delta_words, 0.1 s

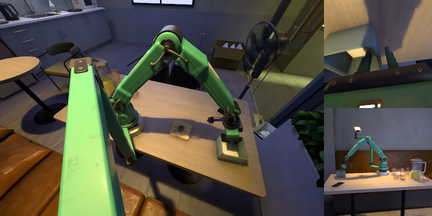R 351 538 295, 35 94 -7, 22 -1 98, 36. Camera 1307, 0 73 69, 100 0 0

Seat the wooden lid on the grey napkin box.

R left 6 up 15 away 1
